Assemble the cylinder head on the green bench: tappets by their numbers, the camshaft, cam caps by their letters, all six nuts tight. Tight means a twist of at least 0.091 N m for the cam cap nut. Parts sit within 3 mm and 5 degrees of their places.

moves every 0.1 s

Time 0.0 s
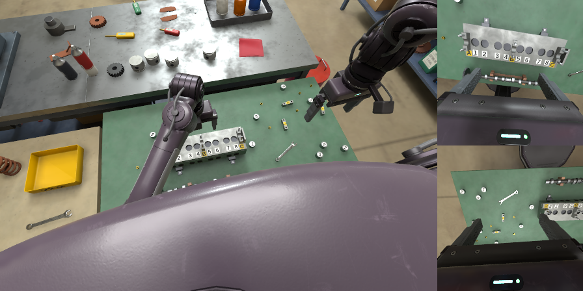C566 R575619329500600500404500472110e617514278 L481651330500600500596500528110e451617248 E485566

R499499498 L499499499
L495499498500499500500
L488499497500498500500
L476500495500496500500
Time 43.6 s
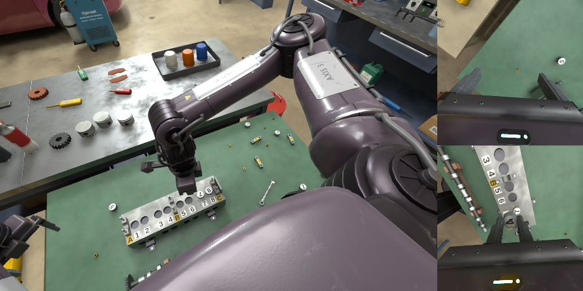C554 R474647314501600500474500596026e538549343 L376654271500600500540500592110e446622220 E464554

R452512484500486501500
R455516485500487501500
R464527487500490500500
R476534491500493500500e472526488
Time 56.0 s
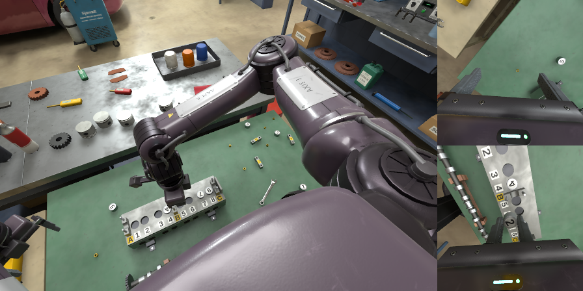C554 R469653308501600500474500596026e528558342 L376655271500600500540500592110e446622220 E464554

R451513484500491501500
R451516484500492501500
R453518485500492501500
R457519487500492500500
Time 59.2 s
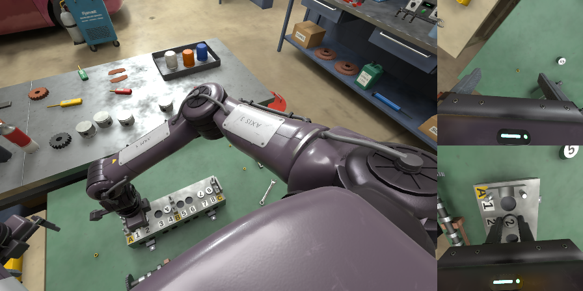C554 R437677298500600500455500589036e496571323 L376655271500600500540500592110e446622220 E464554

hold
hold
R502495499
R504488500
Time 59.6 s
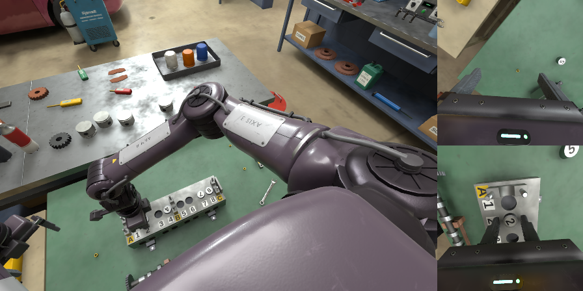C554 R437676298500600500455500589040e497571323 L376655271500600500540500592110e446622220 E464554

R512478503500502500500
R525470506500505500503
R537468509500507500500
R544470510500508500500
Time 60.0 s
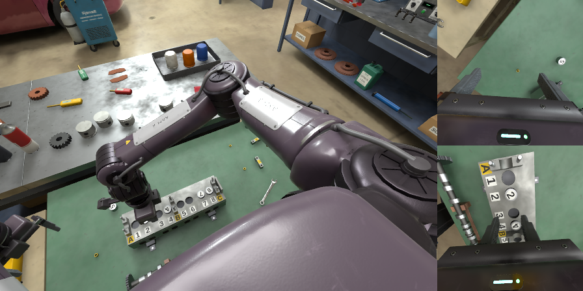C554 R449663301500600501463499593043e506565332 L377655271500600500540500592110e447622220 E464554

R547474511500509500500e541483523
R549478512499510500500
R550484512499510499500
R551489512500510499500
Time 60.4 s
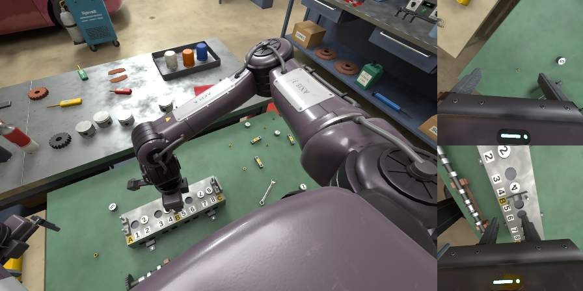C554 R470654307500600500477500597043e527559341 L376654271500600500540500592110e446622220 E464554

R552494513500510500500
R553497513500510500500
R554500512500510499500
R553502512500510499500
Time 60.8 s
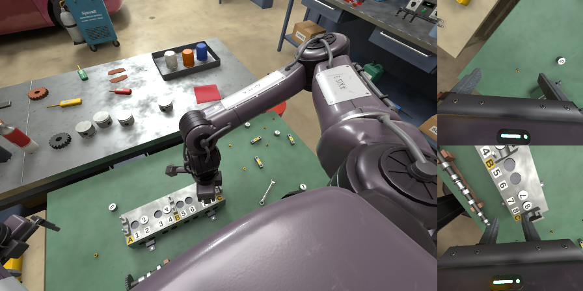C554 R494653313500600500493500600043e552557343 L376654271500600500540500592110e446622220 E464554

R552504512500510500500
R552506512500511500500
R552508512500511499500
R551509512500510500500
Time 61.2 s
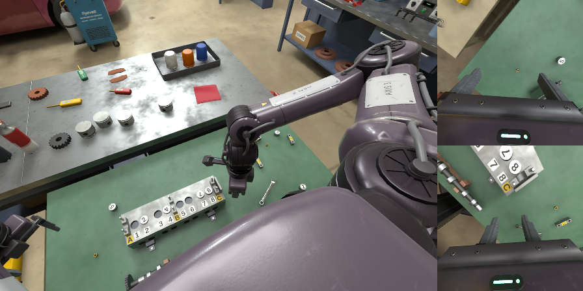C554 R516657320500600500509500600043e579556335 L376654271500600500540500592110e446622220 E464554

R551510512500510500500
R551512512500510500500
R551513512500510499500
R550513512501510499500
